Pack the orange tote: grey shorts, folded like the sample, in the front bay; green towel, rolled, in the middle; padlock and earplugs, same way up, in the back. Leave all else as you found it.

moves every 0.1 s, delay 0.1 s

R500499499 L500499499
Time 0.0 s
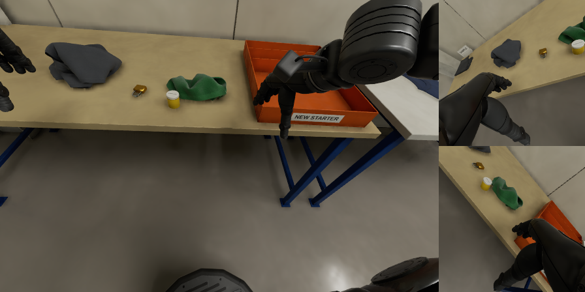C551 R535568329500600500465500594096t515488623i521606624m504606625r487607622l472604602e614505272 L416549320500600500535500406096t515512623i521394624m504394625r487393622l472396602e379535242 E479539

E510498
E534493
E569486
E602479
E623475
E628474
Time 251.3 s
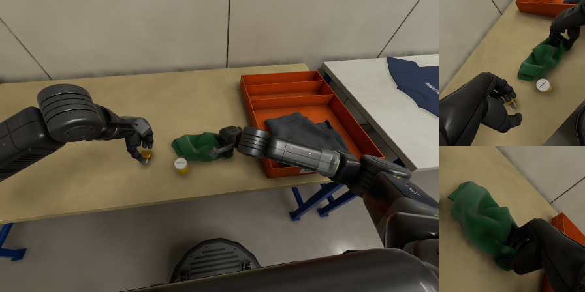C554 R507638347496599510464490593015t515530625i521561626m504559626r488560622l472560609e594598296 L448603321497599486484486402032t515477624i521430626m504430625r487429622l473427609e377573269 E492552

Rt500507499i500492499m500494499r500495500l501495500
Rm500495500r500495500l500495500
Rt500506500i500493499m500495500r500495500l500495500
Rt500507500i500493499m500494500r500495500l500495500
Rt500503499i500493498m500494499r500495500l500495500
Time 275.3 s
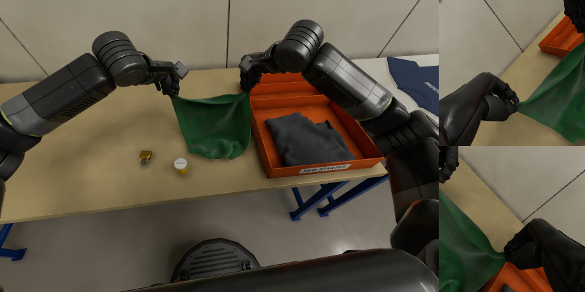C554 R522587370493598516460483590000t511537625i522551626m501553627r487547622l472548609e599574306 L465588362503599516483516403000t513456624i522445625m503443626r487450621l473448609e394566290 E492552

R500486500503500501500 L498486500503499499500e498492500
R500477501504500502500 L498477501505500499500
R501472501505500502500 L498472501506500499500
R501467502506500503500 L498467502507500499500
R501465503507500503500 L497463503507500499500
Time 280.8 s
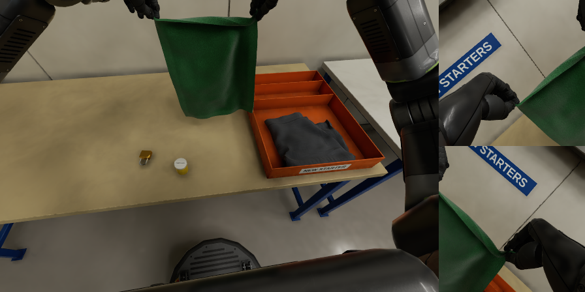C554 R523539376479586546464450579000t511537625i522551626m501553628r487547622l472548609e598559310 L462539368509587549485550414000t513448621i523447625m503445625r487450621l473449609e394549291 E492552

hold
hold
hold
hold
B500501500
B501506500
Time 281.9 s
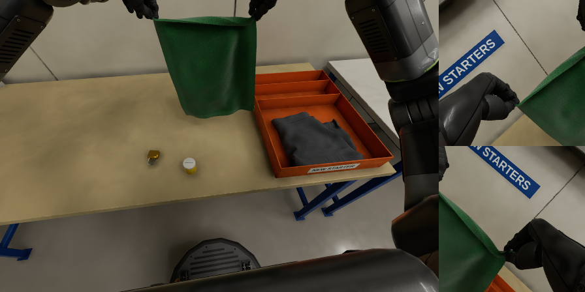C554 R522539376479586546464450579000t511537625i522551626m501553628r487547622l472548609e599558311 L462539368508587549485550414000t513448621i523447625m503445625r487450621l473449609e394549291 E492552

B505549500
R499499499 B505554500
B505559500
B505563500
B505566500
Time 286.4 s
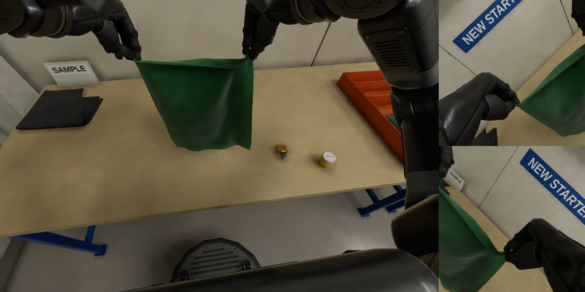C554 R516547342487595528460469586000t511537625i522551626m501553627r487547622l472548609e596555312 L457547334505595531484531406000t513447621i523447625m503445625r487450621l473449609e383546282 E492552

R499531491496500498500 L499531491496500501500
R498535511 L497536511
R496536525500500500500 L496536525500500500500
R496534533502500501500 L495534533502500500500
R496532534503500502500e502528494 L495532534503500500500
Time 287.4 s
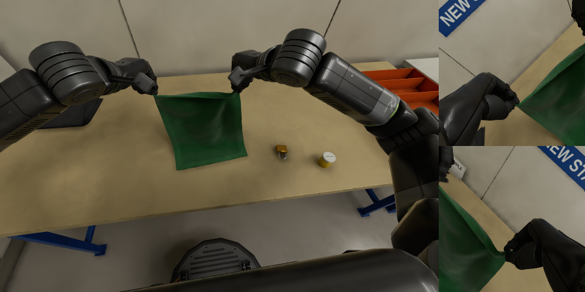C554 R513580361487595529461468586000t511537625i522551626m501553627r487547622l472548609e600572307 L454580353505595531484532407000t513447621i523447625m503445625r487450621l473449609e381565278 E492552

R496533532503500502500 L496533532504500499500e506517501
R496534531503500501500 L496534531504500499500e507516502
R496533531503500501500 L496534531
R496534531 L496534530502500500500
R496535530 L496534530
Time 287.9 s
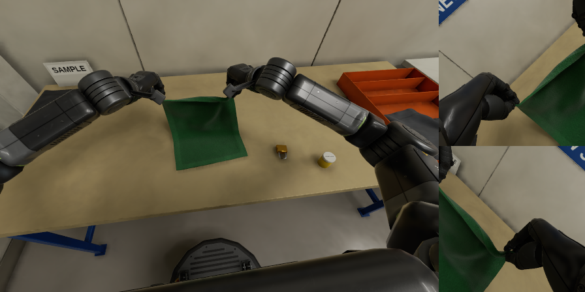C554 R511598377485593533461464585000t511537625i522551626m501553628r487547622l472548609e597581305 L452598369506593536484536408000t513447621i523447625m503445625r487450621l473449609e385574278 E492552

R496536529e486512503 L496536529
R496536529e484511503 L496537529
R496536528e482511504 L496537528
R496536527e480511504 L496536527
R497536525501500500500e480511504 L497535524
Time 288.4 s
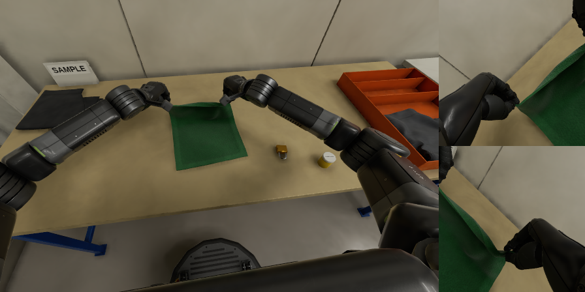C554 R509617392485593533461464585000t511537625i522551626m501553628r487547622l472548609e589587307 L449617384506593536484537408000t513447621i523447625m503445625r487450621l473449609e392582282 E492552

R497531522e480509504 L497530522
R498524517e483507503 L498525517
R498517512e486504503 L498518512
R499508506 L499508505
L500502501
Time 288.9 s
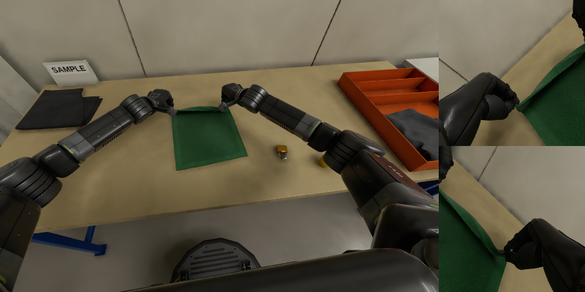C554 R507631401485593533461463584000t511537625i522551626m501553628r487547622l472548609e580591308 L448631394506593536484537408000t513447621i523447625m503446625r487450621l473449609e400586286 E492552

hold
hold
R501499499
hold
hold
R501499500
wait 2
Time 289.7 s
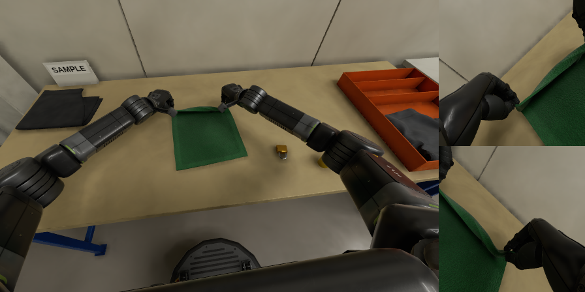C554 R508631402485593534461463584000t511537625i522551626m501553628r487547622l472548609e580591308 L448631394506593537484537408000t513447621i523447625m503446625r487450621l473449609e401587286 E492552

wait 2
R500500500502500500500 L500500499502499500500
R500502501504500501500 L500502499504498501500
R500506503506499501500 L501506498506497501500
R499507505508498501500 L501507498507497502500
R498508506509498501500 L501509497508496502500
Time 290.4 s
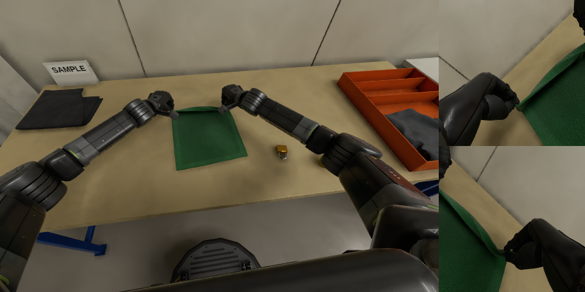C554 R508632403484591538461459582000t511537625i522551626m501553628r487547622l472548609e579593307 L448632394504591541486541410000t513447621i523447625m503446625r487450621l473449609e402590285 E492552

R498508506510498501500 L501509498510496503500
R499509507510498501500 L501510498510496503500
R499509507510498501500 L500510498510496503500
R498508506509499501500 L501509498509496502500e514520490
R499508505509499501500 L501509498508496502500
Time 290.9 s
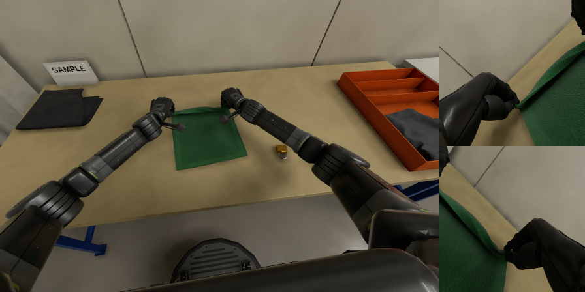C554 R507637407481584552459445573000t511537625i522551626m501553628r487547622l472548609e575600304 L448637394497584555490554417000t513447621i523447625m503445625r487450621l473449609e407602279 E492552

R499506504507499501500 L501505499507497502500
R499505502505499500500 L500505498505497502500
R500501501 L500502499
R500500500502500500500
hold
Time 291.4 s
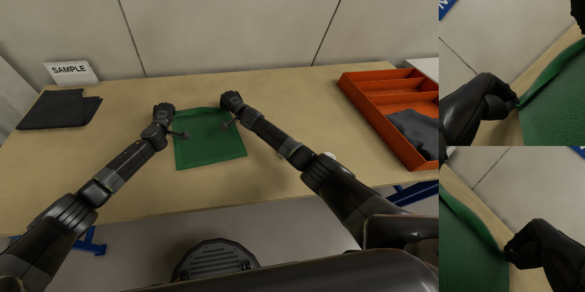C554 R506640410479578559458438566000t511538625i522551626m501553628r487547622l472548609e569606301 L448641394492578563492562422000t513447621i523447625m503445625r487450621l473449609e413609276 E492552

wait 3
L500498499
L501498500
hold
hold
L500498499
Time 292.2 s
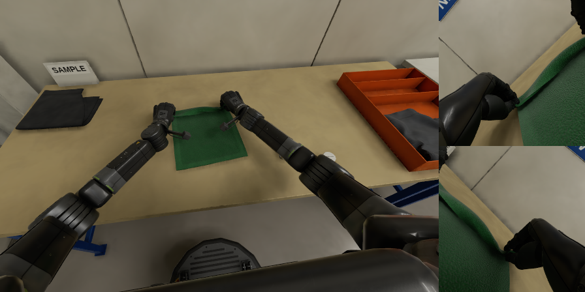C554 R506640410479577560458437566000t511538625i522551626m501553628r487547622l472548609e569606301 L449641394492578563492562422000t513447621i523447625m503445625r487450621l473449609e413609276 E492552

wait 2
R500499498 L500499498501500500500
R500499496
R501499494501500500500 L500500497501500500500
R502500493 L500499496502501500500
R502500492502500501500 L500500495
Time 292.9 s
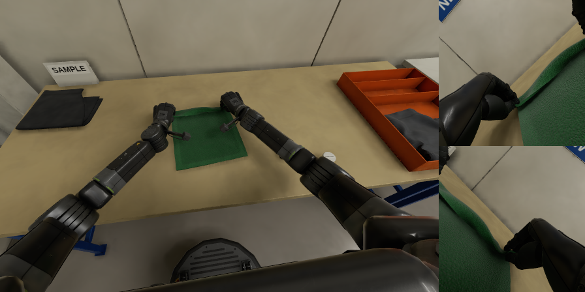C554 R506640408479577561458437566000t511538625i522552626m501553628r487547622l472548609e569607300 L449641394492577564492563423000t513447621i523447625m503445625r487450621l473449609e413609275 E492552

R502500492 L500500496502500501500
R501500493 L500500497
R502500495501499500500 L501500497
hold
hold
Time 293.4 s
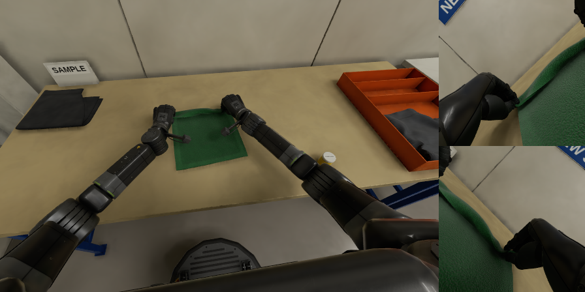C554 R507641406478575562458435564000t511538625i522552626m501553628r487547622l472548609e571610296 L449641392492575565491565424000t513447621i523447625m503445625r487450621l473449609e413611273 E492552

hold
R500498498t508536483i497480491m504487493r500502500l500502500 L500498498t506481489i497513494m501508496r500499501l499498500
R500497497t506518492i499496498m503497496r500507500l499509501 L501497497t504498497i498503497m501500498r500492501l498492501
R501497495t504496499i499509500m502510499r499518500l499516501 L501497496t503519503i499491500m501492500r500484501l498486501
R502498493t504488500i499513500m501513498r499522502l500518500 L502497494t503525504i500488501m501491500r501487500l500486500
R502498491t504487499i499516499m502513498r500514500l501511500 L501498492t504530505i500484502m500491500r501492499
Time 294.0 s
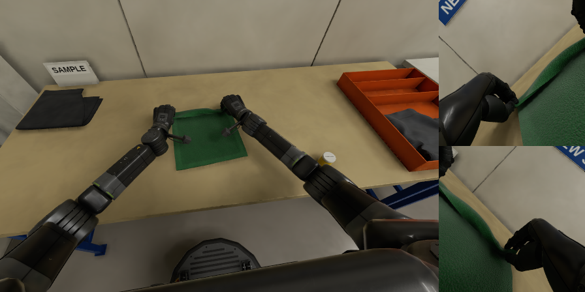C554 R507640404478575562458435564006t513537624i522557626m503559627r487558622l471560610e572610296 L449641391492575565491565424000t511451620i521445624m504441625r487440622l471439610e413611273 E492552

R502498490t501489500i499511499l501506499 L501498492t503522502i499489501m500493500r500495499l501493499
R502498490t500495500i500504499m501502500l501503499 L501498492t501507500i500496500m500496500
R503499491 L502499492t500503501
R502499491i500498500 L502499492t500501501i500502500
R502498491 L502499493
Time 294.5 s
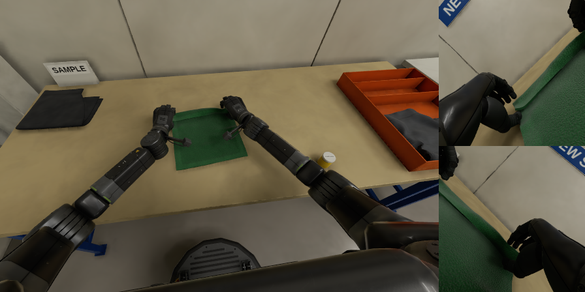C554 R508640400478575562458435564026t515527624i521569625m504568625r487568622l472569609e575612293 L450640388492575565491565424027t515474624i521432625m504432625r487433621l472430609e411612271 E492552

R502498490i500499500 L502498493
R502497491499501500500 L502497493t500502501
R501493494497501500500 L502494495498500499500
R499491496496501500500 L502491497496500497500
R498489498495500500500t500501500e511485513 L502489500495500497500
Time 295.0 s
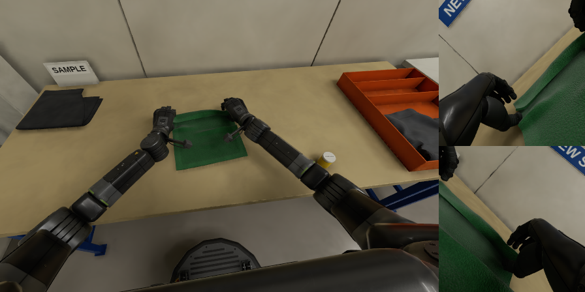C554 R509639397479577560459437566027t515525624i521567625m504567626r487568622l473570609e578613290 L451639385492577564492563423028t515475625i521433625m504432625r487433621l472430609e409613269 E492552

R498490498494500500500t500501500 L503489500495499497500t500498499
R499489500494501500500 L502490500495499497500
R499491499494501500500 L502490499495499497500
R498492498495500500500 L501492499496500498500
R499494499497500500500 L501494499497500499500
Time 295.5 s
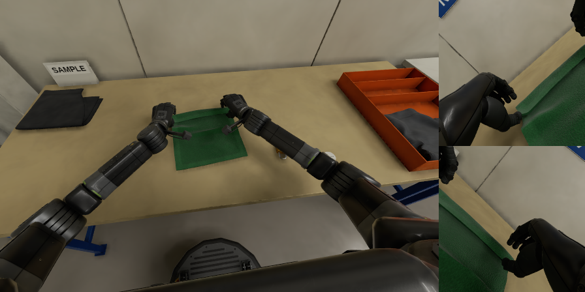C554 R508634396479582553460444572026t515526624i521567625m504567626r487568622l473570609e582606296 L452635385496582557496556418026t515474624i521433625m504432625r487433621l472430609e407608272 E492552

hold
R500498499
hold
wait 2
B502496503
B509486511
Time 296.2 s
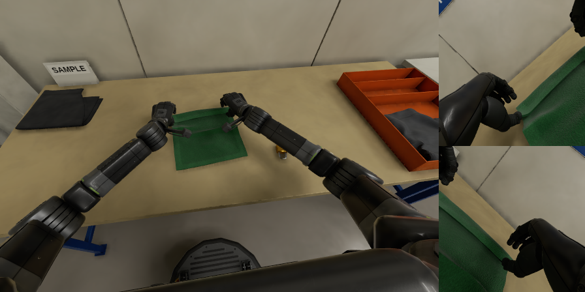C554 R508634396479583551460445573026t515526624i521567625m504567626r487568622l473570609e583604297 L452634385496583555496555417026t515474624i521433625m504432625r487433621l472430609e406607273 E492552

B517473521
R503501502499500500500 B523463528
L505500504 B524462529
B519469523
B510483512
